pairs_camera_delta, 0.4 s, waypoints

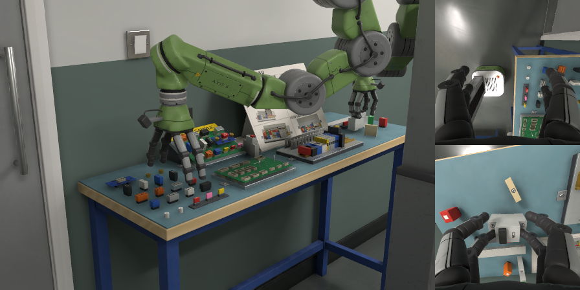R 581 -128 1992, 1 96 29, -80 18 -57, 61, tips 18 -39 147, 18 39 147, -18 28 148, -18 -28 148. L -97 51 1139, 0 96 29, -66 -22 72, 126, tips 18 74 147, 18 -74 147, -18 -74 147, -18 74 147. Base. Camera 545, -1 -96 -29

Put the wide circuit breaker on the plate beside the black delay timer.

R: position x=-37 y=-28 z=-64 rotation rx=-0.1 ry=+19.4 rz=+6.3 grip=+1 thumb thumb_x=+0 thumb_y=+0 thumb_z=+0 index index_x=+0 index_y=+0 index_z=+0 middle middle_x=+0 middle_y=-13 middle_z=-3 ring ring_x=+0 ring_y=+13 ring_z=-3 | L: position x=+0 y=+0 z=+0 rotation rx=+0.1 ry=+0.0 rz=-0.1 | base forward=+0 left=+0 turn_left=+0.0
